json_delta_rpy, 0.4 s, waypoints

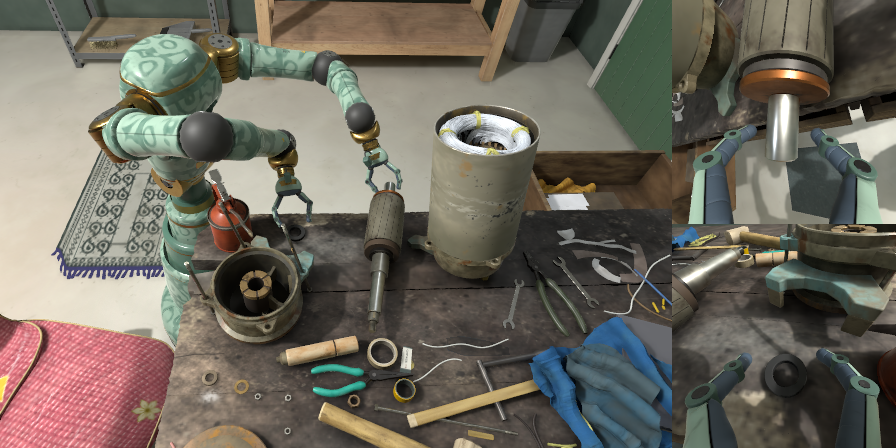R 414 -106 942, 56 -66 -50, -77 -64 0, 51, tips 0 -31 96, 0 31 97. L 555 78 943, 62 -34 -71, -79 -23 -57, 43, tips 0 27 97, 0 -27 97. Camera 736 -623 1668, -25 59 -77, 90 44 4

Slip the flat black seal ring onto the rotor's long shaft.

{"right": {"position": {"x": 0.1, "y": -1.6, "z": -1.1}, "rotation": {"roll": 0.6, "pitch": -0.1, "yaw": -0.3}, "grip": 0.62, "thumb": {"thumb_x": 0.0, "thumb_y": -0.1, "thumb_z": 0.0}, "index": {"index_x": 0.0, "index_y": 1.2, "index_z": -0.1}}, "left": {"position": {"x": 3.1, "y": -1.1, "z": -3.3}, "rotation": {"roll": 0.0, "pitch": 0.0, "yaw": 0.1}, "thumb": {"thumb_x": 0.0, "thumb_y": 0.4, "thumb_z": 0.0}, "index": {"index_x": 0.0, "index_y": 0.3, "index_z": 0.0}}}
